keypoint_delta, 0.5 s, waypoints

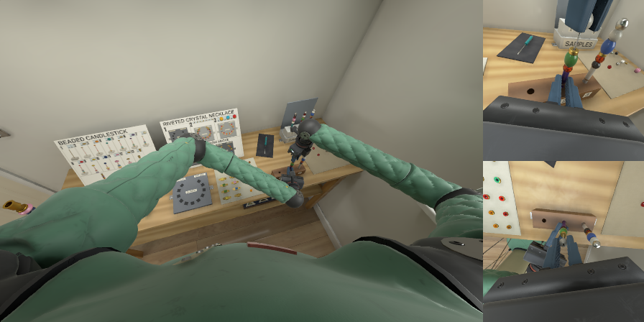R 272 678 473, 0 100 0, 83 0 56, 15. L 270 776 466, 16 33 93, 98 0 -18, 10. Base. Camera 847, 0 83 56, 100 0 0

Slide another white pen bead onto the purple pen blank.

R500524500504499503496499498 L500501500491501502508501498 B500500500
